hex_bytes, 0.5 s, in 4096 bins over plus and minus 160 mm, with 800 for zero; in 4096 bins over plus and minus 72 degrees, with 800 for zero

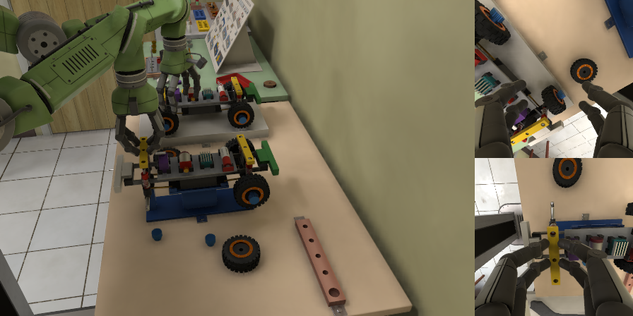R -210 486 730, 0 100 0, 99 0 16, 11, tips 19 -14 146, 18 14 146, -18 15 146, -18 -13 146. L -162 510 997, 0 100 0, -47 0 -88, 88, tips 18 52 147, 18 -52 147, -18 -52 147, -18 52 147. Base. Camera 670, 0 58 81, 100 0 0

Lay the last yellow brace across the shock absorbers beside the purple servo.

7FF7FC808800800800FFF8008008008008008008008008008008008008008067FD8008008004C2800800800800800800800800800800800800800800800
